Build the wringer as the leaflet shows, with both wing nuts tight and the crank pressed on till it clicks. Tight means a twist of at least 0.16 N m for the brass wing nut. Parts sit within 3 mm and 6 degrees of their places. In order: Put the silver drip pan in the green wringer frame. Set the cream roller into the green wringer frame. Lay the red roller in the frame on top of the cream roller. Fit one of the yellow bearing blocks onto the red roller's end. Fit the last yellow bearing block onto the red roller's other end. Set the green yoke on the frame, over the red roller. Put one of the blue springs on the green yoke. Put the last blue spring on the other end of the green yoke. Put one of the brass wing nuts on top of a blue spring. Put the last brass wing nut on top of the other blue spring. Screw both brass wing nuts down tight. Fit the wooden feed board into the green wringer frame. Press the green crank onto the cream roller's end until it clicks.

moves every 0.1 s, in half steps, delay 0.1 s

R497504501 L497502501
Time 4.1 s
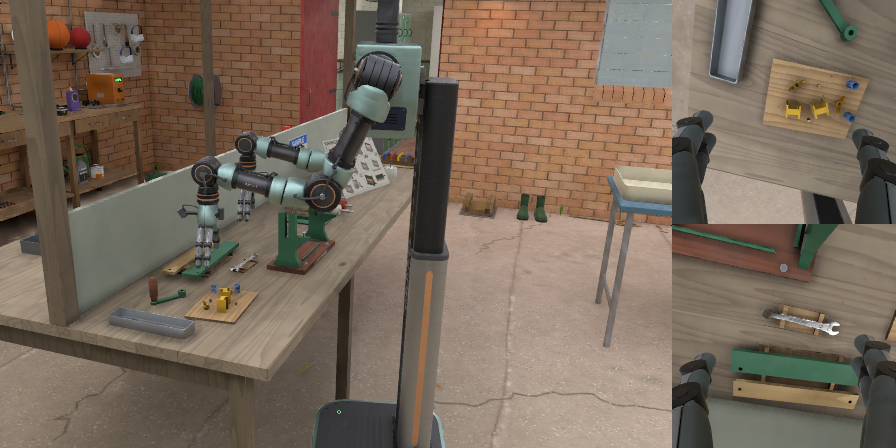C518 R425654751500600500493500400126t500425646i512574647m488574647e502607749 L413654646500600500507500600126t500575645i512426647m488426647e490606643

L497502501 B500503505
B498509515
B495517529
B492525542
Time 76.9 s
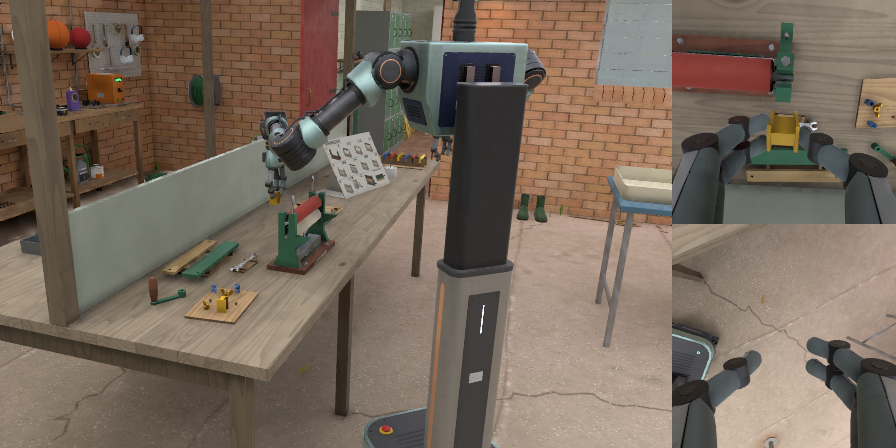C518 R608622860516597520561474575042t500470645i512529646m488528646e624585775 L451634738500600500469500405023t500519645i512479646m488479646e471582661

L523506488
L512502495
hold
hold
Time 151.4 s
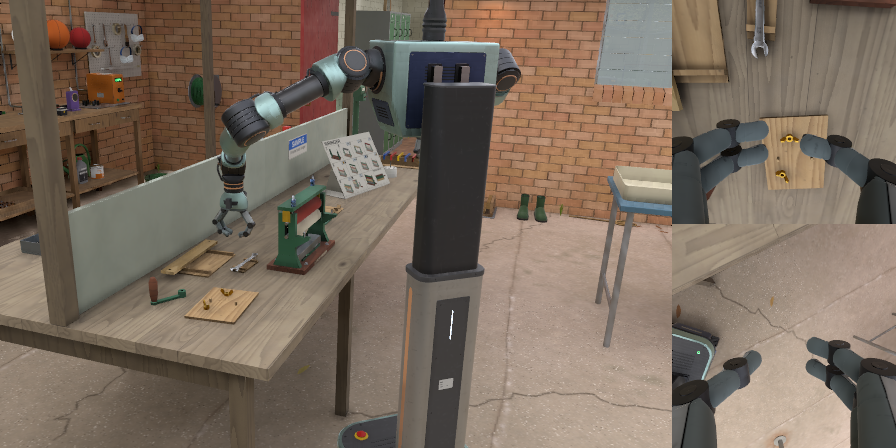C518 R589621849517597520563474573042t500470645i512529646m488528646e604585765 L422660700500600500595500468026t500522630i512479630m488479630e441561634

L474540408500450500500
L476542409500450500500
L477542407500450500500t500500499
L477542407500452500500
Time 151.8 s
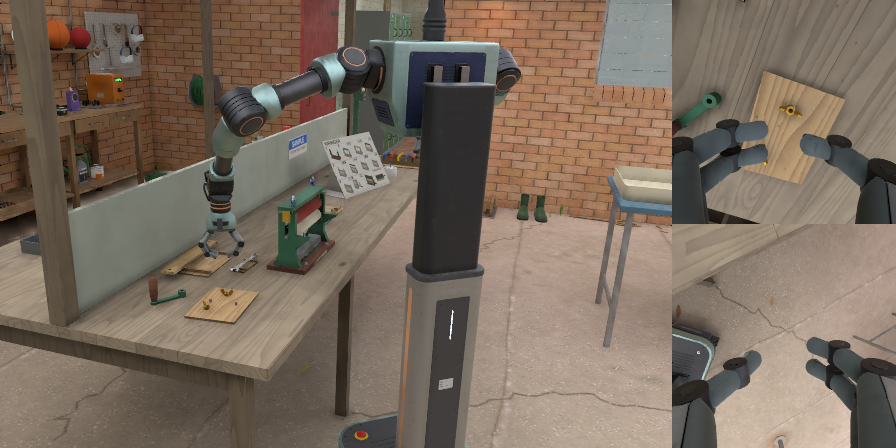C518 R589621849517597520563474573042t500470645i512529646m488528646e604585765 L415669680500600500600500506026t500522630i512479630m488479630e440553630

L476542409500452500500
L477540413500452500500
L483532428499460502500
L488522450499474502500
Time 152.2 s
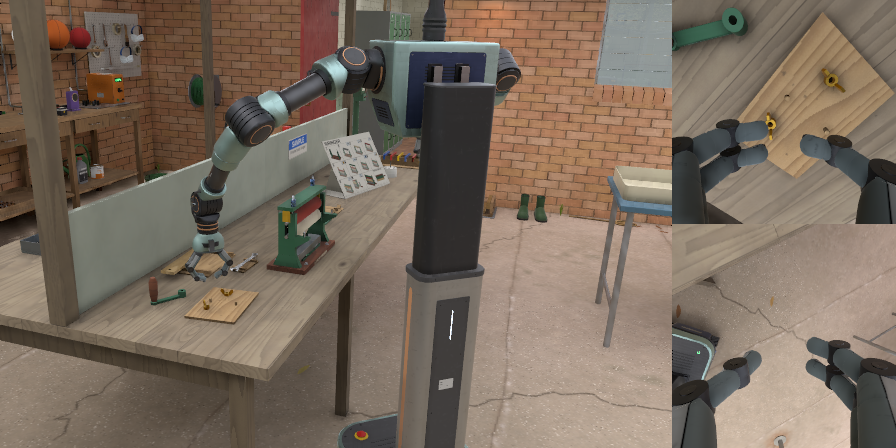C518 R589621849517597520563474573042t500470645i512529646m488528646e604585765 L409680658500600501589499546026t500522629i512479630m488479630e445558626

L494512473500486500500
L499502489
hold
hold
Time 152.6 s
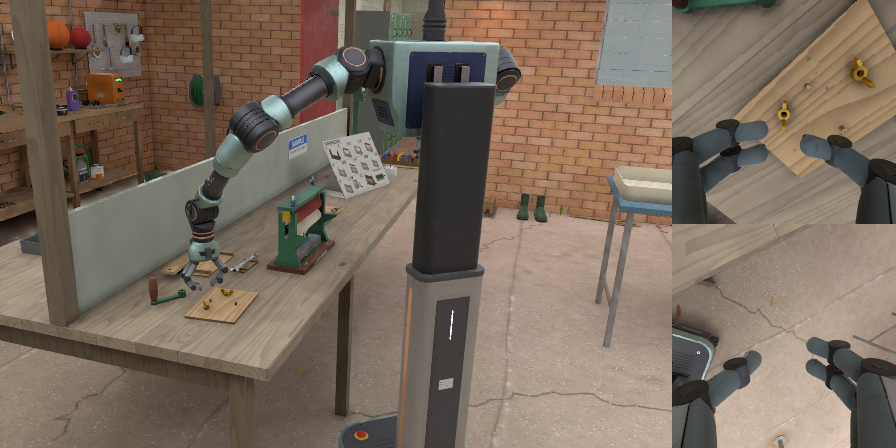C518 R589621849517597520563474573042t500470645i512529646m488528646e604585765 L407683653500600501584499554026t500522629i512479630m488479630e448562624

hold
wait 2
L504496501
hold
hold
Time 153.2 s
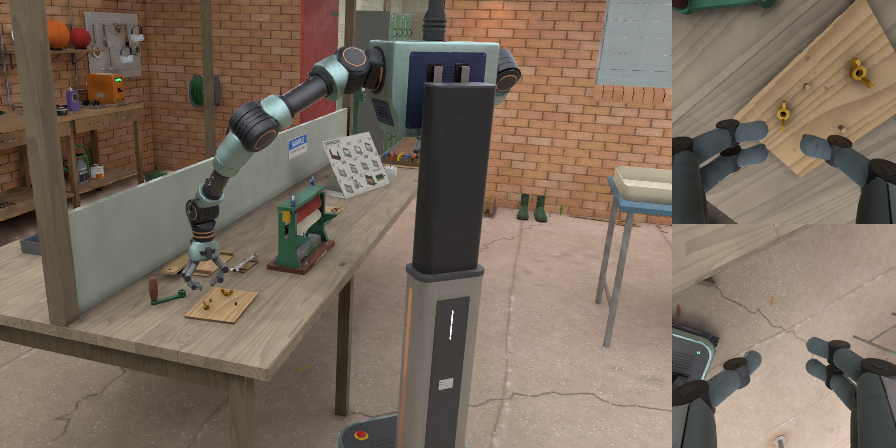C518 R589621849517597520563474573042t500470645i512529646m488528646e604585765 L408683653500600500584499554026t500522629i512479630m488479630e448561624

L503498499
hold
L503502499
L503524499499498502500
L505548497
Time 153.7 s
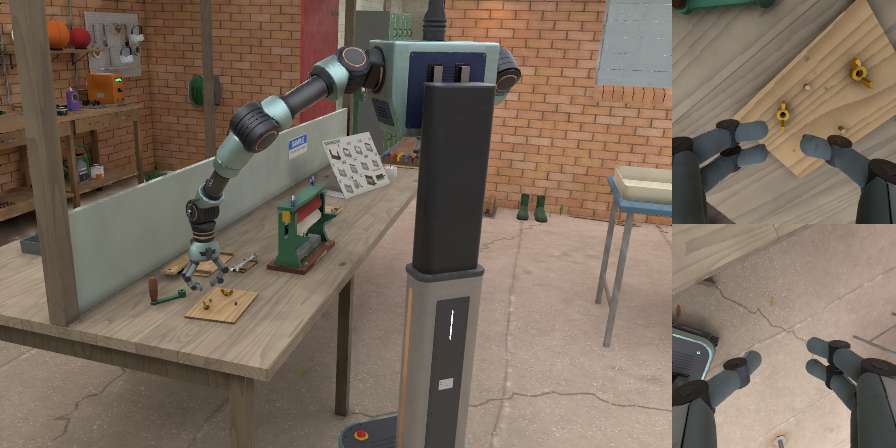C518 R589621849517597520563474573042t500470645i512529646m488528646e604585765 L408683653500600500584499553026t500522629i512479630m488479630e448562624

L506558500
L504552499
L503542499
L503532499
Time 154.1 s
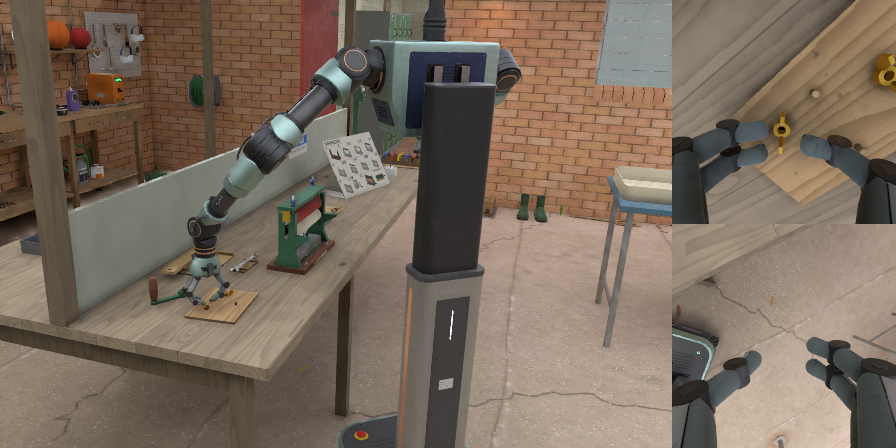C518 R589621849517597520563474573042t500470645i512529646m488528646e604585765 L408694653500600500584500554026t500522629i512479630m488479630e455576629

L503520499
L503510499
L503504499
hold
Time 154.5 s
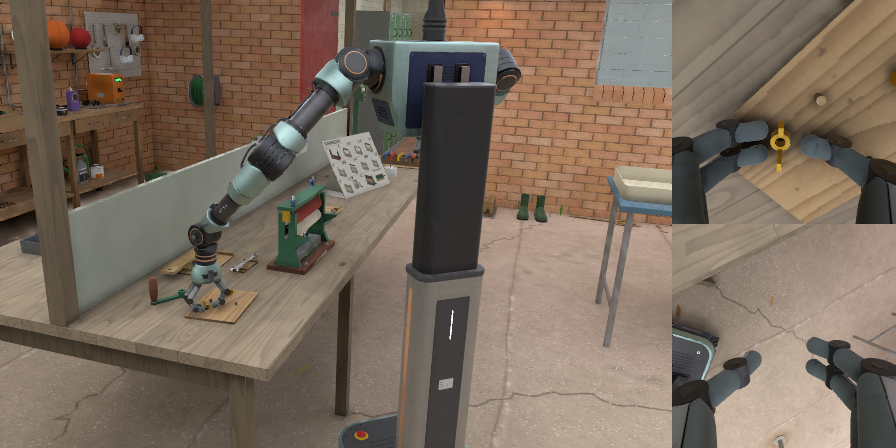C518 R589621849517597520563474573042t500470645i512529646m488528646e604585765 L408700653500600500584500554026t500522629i512479630m488479630e458582633

Lt500500501i500500501
Lt500496501i500504501m500504501
Lt500495501
Li500505500m500505500
Lt500497500i500505500m500505500
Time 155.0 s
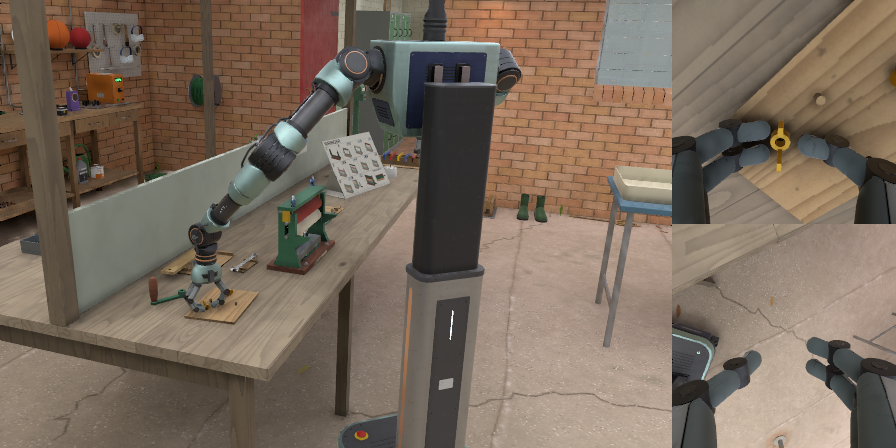C518 R589621849517597520563474573042t500470645i512529646m488528646e604585765 L408700653499600500584500554023t500520629i512481630m488480630e458582633

Lt500498500i500505500m500505500
Lt500498500i500505500m500505500
Lt500497500i500505500m500505500
Lt500497500i500505500m500505500
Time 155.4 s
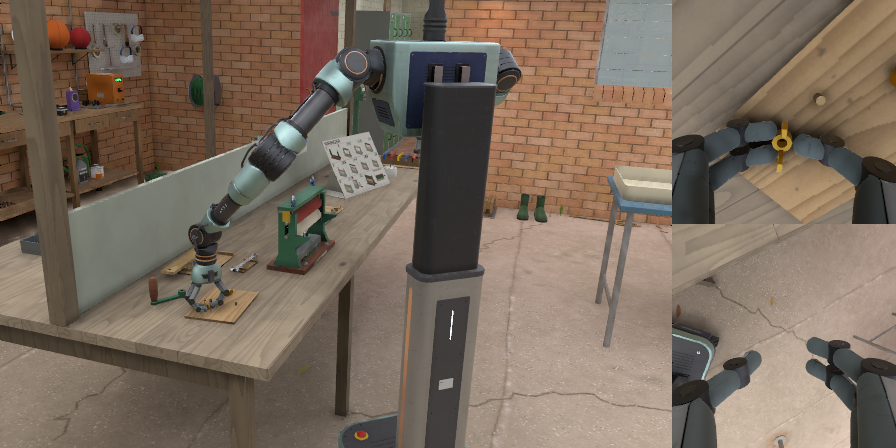C518 R589621849517597520563474573042t500470645i512529646m488528646e604585765 L408700653500600500584500554012t500516629i512487630m488487630e458582633

Lt500501500i500499500m500504500
Lt500500499i500501500m500500499
Lt500498499i500502499m500501499
Lt500497499
